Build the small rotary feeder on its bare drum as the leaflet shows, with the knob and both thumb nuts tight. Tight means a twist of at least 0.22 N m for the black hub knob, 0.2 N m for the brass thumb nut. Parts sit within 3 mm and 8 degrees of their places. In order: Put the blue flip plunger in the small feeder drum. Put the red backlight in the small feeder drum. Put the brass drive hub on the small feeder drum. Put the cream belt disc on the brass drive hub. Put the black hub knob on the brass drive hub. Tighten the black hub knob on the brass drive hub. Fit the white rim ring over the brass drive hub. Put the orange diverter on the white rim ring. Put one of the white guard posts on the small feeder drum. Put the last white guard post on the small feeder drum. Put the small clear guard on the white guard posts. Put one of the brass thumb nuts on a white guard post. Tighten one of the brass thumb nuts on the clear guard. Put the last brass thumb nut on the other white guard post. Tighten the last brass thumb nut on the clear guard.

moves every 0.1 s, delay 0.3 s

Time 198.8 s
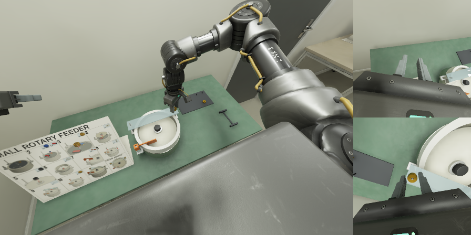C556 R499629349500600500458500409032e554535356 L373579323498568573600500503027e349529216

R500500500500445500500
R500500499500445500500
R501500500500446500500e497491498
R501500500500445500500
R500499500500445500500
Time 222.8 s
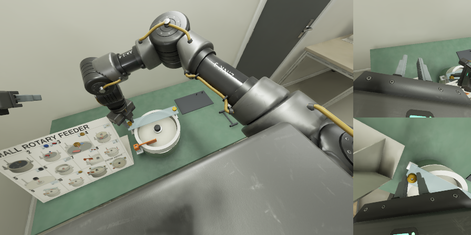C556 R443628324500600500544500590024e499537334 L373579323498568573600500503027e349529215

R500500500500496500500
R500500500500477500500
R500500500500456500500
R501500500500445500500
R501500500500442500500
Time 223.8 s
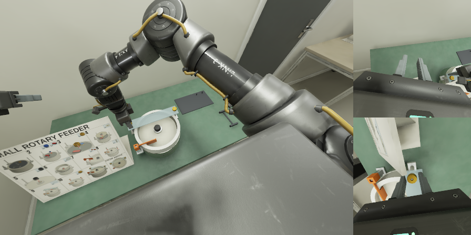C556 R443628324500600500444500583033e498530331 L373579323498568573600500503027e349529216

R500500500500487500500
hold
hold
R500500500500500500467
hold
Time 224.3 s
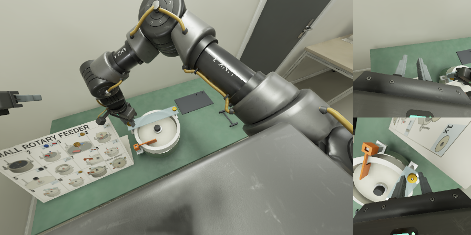C556 R443628324500600500406500534033e497527329 L373579323498568573600500503027e349529215

hold
hold
R500500500500504500500
R500500500500524500500
R500500500500545500500
R500500500500555500500
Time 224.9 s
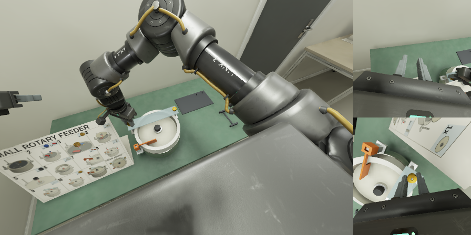C556 R443628324500600500406500534024e497527329 L373579323498568573600500503027e349529216

R500500500500557500500
R500500500500558500500
R500500500500558500500
R500500500500557500500
R500500500500553500500e500505501
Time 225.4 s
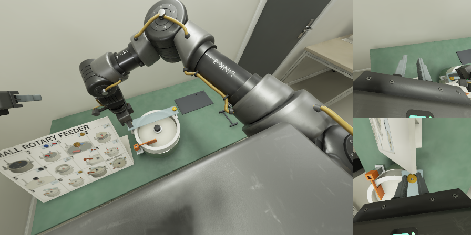C556 R443628324500600500454500589024e498532332 L373579323498568573600500503027e349529215

R500500500500533500500
R500500500500513500500
hold
hold
R500500500500500500510
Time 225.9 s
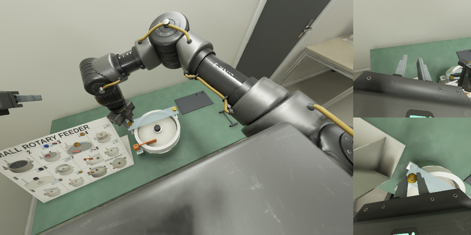C556 R443628324500600500542500591024e499537334 L373579323498568573600500503027e349529216

R500500500500500500509
hold
hold
R500500500500496500500
R501499500500476500500
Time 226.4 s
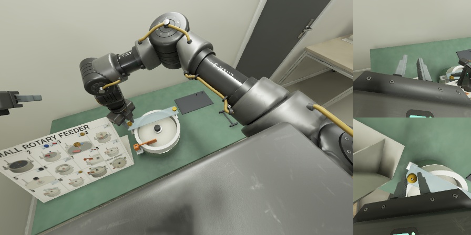C556 R443628324500600500544500590033e499537334 L373579323498568573600500503027e349529216

R501499500500456500500
R500500500500445500500e497484494
R500500500500443500500
R500500500500443500500
R500500500499443500500
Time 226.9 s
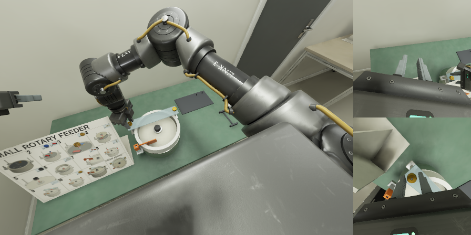C556 R443628324500600500503500600033e499535333 L373579323498568573600500503027e349529216

R500499500499442500500e499490496
R501499500500447501500
R501500500500466500500
R500500500500487500500
hold
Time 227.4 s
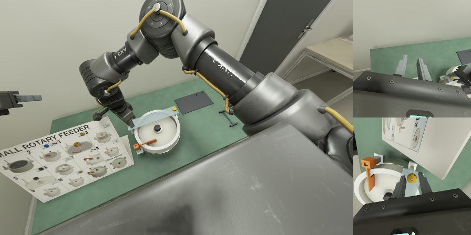C556 R443628324500600500415500553033e497528330 L373579323498568573600500503027e350529216

hold
R501500500500500500467
hold
hold
hold
hold
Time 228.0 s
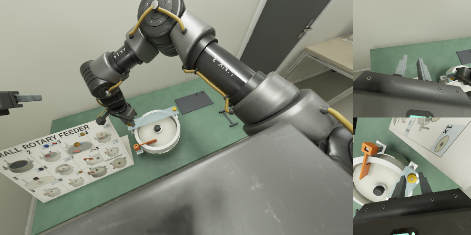C556 R443628324500600500406500534033e497526329 L373579323498568573600500503027e349529216

hold
R500500500500504500500
R500500500500524500500
R500500500500545500500
R500500500500555500500
R500500500500557500500
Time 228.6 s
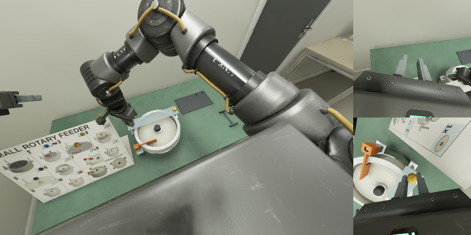C556 R443628324500600500407500536023e497526329 L373579323498568573600500503027e349529216

R500500500500557500500
R500500500500557500500
R500500500500557500500
R500499500500553500500e501506502
R500499500500534500500
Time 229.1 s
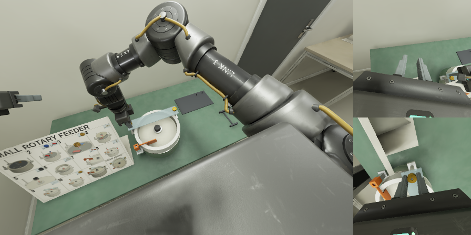C556 R443628324500600500473500596023e499534333 L373579323498568573600500503027e349529216

R500499500500513500500
hold
R500499500500500500500
R500499500500500500510
R500499500500500500509
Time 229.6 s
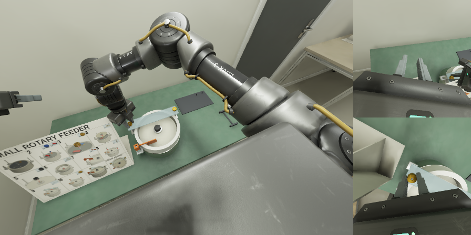C556 R443628324500600500543500590023e500537334 L373579323498568573600500503027e349529216

hold
R500500500
R500501500500496500500
R500501500500477500500
R500500500500456500500e498485495
R501499500500445500500
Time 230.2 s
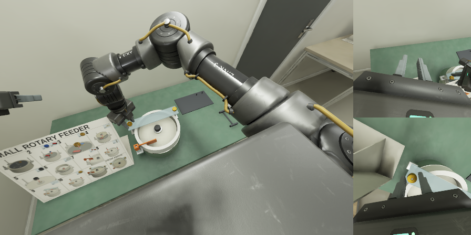C556 R443628324500600500544500590032e500537334 L373579323498568573600500503027e349529216

R501499500500443500500
R500500499500443500500
R500500500500442500500
R500499501500443501500e499492497
R501499500500446501500e501496500
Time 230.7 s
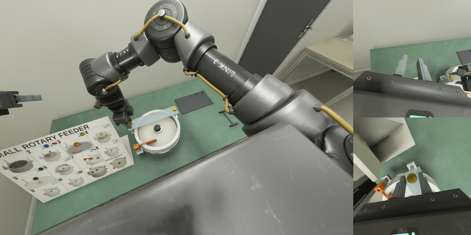C556 R443628324500600500472500596032e498531332 L373579323498568573600500503027e350529216

R501500500500466500500
R500500500500487500500
hold
hold
R501500500500501500468
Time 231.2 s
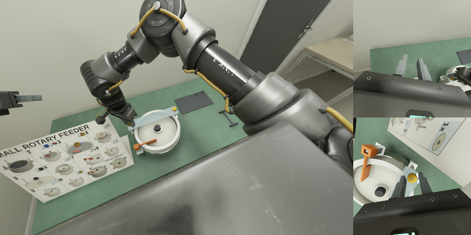C556 R443628324500600500407500536032e497527330 L373579323498568573600500503027e349529216

R501500500
hold
hold
hold
hold
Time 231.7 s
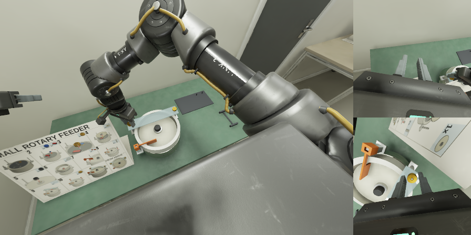C556 R443628324500600500406500535031e497527330 L373579323498568573600500503027e349529216

R500500500500504500500
R500500500500523500500
R500500500500544500500
R500500500500555500500
R500500500500557500500
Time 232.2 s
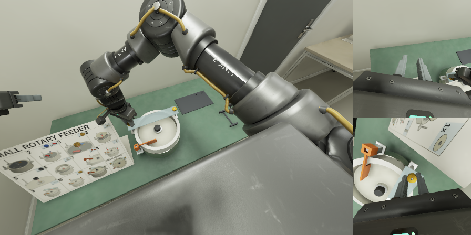C556 R443628324500600500408500540023e497527330 L373579323498568573600500503027e349529216

R500500500500557500500
R500500500500558500500
R500500500500558500500
R500500500500553500500e501506502
R500500500499534500500
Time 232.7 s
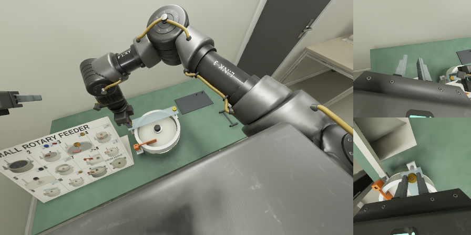C556 R443628324500600500483500599023e499534333 L373579323498568573600500503027e349529216

hold
R500500500500502500500
hold
hold
R500500500500500500510
